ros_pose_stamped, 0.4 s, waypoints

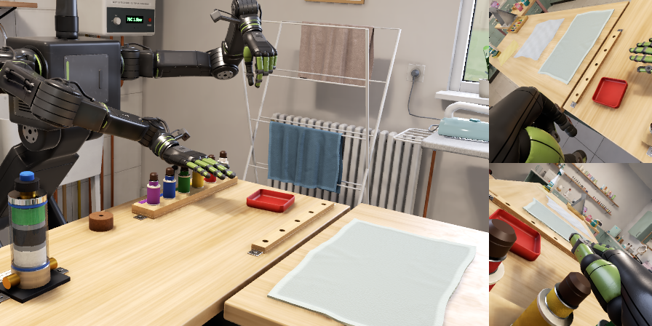R 552 -38 30, 47 -4 -88, 88 -7 47, 28, tips 55 104 75, 26 140 101, 5 154 102, -18 145 98, -40 123 85. L 520 221 283, 0 0 -100, -88 47 0, 8, tips 15 -30 125, 16 -64 126, 6 -43 74, -10 -40 66, -21 -39 59. Base. Camera 1314 -1133 476, -49 83 -26, 85 53 6
right_pose: {position: {x: 0.5524, y: -0.0382, z: 0.0298}, orientation: {x: 0.714, y: 0.657, z: 0.163, w: 0.179}}
right_gripper: {position: 0.0284}
right_thumb: {thumb_x: 0.0554, thumb_y: 0.1036, thumb_z: 0.0748}
right_index: {index_x: 0.0261, index_y: 0.1405, index_z: 0.1008}
right_middle: {middle_x: 0.0047, middle_y: 0.1536, middle_z: 0.1018}
right_ring: {ring_x: -0.0178, ring_y: 0.1446, ring_z: 0.0979}
right_little: {little_x: -0.0400, little_y: 0.1233, little_z: 0.0848}
left_pose: {position: {x: 0.5204, y: 0.2213, z: 0.2826}, orientation: {x: 0.513, y: -0.858, z: 0.000, w: 0.000}}
left_gripper: {position: 0.0083}
left_thumb: {thumb_x: 0.0150, thumb_y: -0.0303, thumb_z: 0.1245}
left_index: {index_x: 0.0156, index_y: -0.0641, index_z: 0.1260}
left_middle: {middle_x: 0.0063, middle_y: -0.0430, middle_z: 0.0737}
left_ring: {ring_x: -0.0101, ring_y: -0.0400, ring_z: 0.0658}
left_little: {little_x: -0.0211, little_y: -0.0392, little_z: 0.0594}
base: {forward: 0.0000, left: 0.0000, turn_left: 0.000}

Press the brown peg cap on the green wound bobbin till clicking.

right_pose: {position: {x: 0.5516, y: -0.0385, z: 0.0080}, orientation: {x: 0.714, y: 0.657, z: 0.163, w: 0.179}}
right_thumb: {thumb_x: 0.0560, thumb_y: 0.1034, thumb_z: 0.0744}
right_index: {index_x: 0.0264, index_y: 0.1433, index_z: 0.0969}
right_middle: {middle_x: 0.0048, middle_y: 0.1536, middle_z: 0.1018}
right_ring: {ring_x: -0.0179, ring_y: 0.1447, ring_z: 0.0978}
left_pose: {position: {x: 0.5195, y: 0.2217, z: 0.2828}, orientation: {x: 0.513, y: -0.858, z: 0.000, w: 0.000}}
left_gripper: {position: 0.0085}
left_thumb: {thumb_x: 0.0150, thumb_y: -0.0303, thumb_z: 0.1247}
left_index: {index_x: 0.0153, index_y: -0.0642, index_z: 0.1256}
left_middle: {middle_x: 0.0062, middle_y: -0.0431, middle_z: 0.0739}
left_ring: {ring_x: -0.0102, ring_y: -0.0398, ring_z: 0.0657}
left_little: {little_x: -0.0211, little_y: -0.0392, little_z: 0.0587}
base: {forward: 0.0001, left: 0.0000, turn_left: 0.000}
